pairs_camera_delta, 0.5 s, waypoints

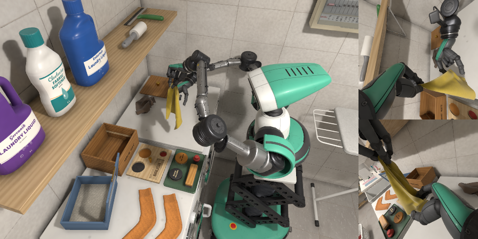R 3 -87 1292, 5 95 -30, -100 4 -4, 31, tips 15 24 124, 23 70 125, 6 70 125, -10 40 66, -21 39 60. L -32 -168 1166, -45 77 46, 44 63 -64, 0, tips 14 -40 125, 23 -49 125, 5 -49 126, -10 -43 56, -22 -42 51. Base. Camera 1043, 0 -71 -70

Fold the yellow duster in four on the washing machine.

R: grip=-1 thumb thumb_x=+0 thumb_y=+0 thumb_z=+0 index index_x=+0 index_y=+0 index_z=+0 middle middle_x=+0 middle_y=+1 middle_z=+0 ring ring_x=+0 ring_y=+0 ring_z=+0 little little_x=+1 little_y=+0 little_z=+0 | L: position x=+0 y=+0 z=+0 thumb thumb_x=+3 thumb_y=-17 thumb_z=-6 index index_x=-2 index_y=+7 index_z=-3 middle middle_x=+0 middle_y=+9 middle_z=-5 ring ring_x=+0 ring_y=+0 ring_z=+0 little little_x=+1 little_y=+0 little_z=+0 | base forward=+0 left=+0 turn_left=+0.0
